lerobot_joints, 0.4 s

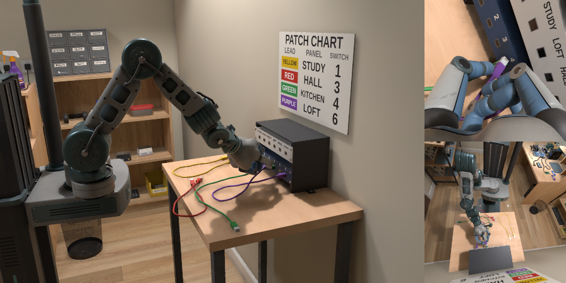R joints 79 -78 28 119 -25 -15 56, 609 -35 914, 69 39 -61, 56 -82 10, 14, tips 0 -16 157, -15 0 130, 0 17 157, 23 0 97. Torso joints 565. Base. Camera 233 -1149 1372, 18 94 -30, 98 -20 -4
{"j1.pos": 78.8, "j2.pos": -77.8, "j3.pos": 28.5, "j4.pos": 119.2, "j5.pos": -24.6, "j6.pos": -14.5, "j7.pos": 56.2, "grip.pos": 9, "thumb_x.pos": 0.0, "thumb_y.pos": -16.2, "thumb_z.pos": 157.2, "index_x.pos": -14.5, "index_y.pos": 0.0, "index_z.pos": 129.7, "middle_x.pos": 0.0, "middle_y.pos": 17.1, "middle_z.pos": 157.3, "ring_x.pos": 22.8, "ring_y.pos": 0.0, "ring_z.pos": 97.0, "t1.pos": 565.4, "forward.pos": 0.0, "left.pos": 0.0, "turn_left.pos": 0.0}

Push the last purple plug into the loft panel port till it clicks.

{"j1.pos": 78.8, "j2.pos": -77.8, "j3.pos": 28.5, "j4.pos": 119.2, "j5.pos": -24.6, "j6.pos": -14.5, "j7.pos": 56.2, "grip.pos": 0, "thumb_x.pos": 0.0, "thumb_y.pos": -6.9, "thumb_z.pos": 157.0, "index_x.pos": -17.8, "index_y.pos": 0.0, "index_z.pos": 126.8, "middle_x.pos": 0.0, "middle_y.pos": 6.3, "middle_z.pos": 156.3, "ring_x.pos": 23.5, "ring_y.pos": 0.0, "ring_z.pos": 98.3, "t1.pos": 565.4, "forward.pos": 0.1, "left.pos": 0.0, "turn_left.pos": 0.0}
